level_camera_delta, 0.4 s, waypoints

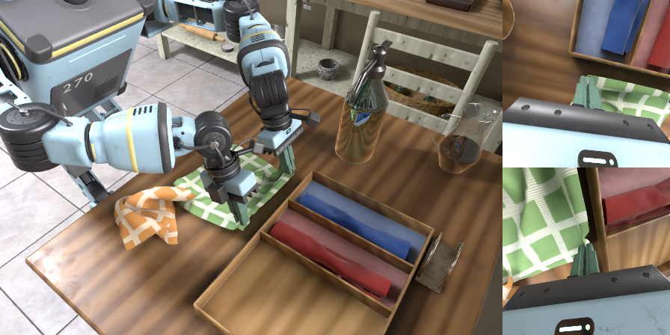R -24 638 485, 24 95 -19, 76 -31 -57, 2. L 88 639 637, 25 95 -18, -60 0 -80, 2. Base. Camera 1446, 0 71 71, 100 0 0

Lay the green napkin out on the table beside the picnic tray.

R504518496500500500498 L505519497500500500498
